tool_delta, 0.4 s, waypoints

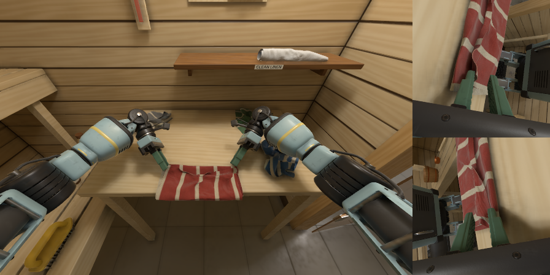R 108 421 327, -55 55 -62, -1 74 67, 22. L -153 425 311, 55 56 -61, 0 -74 -68, 22. Base. Head 0 42. Camera 1264, 0 67 74, 100 0 0

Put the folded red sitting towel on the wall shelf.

R500502491499500500500 L501498489500500500500 B501500500 E499500
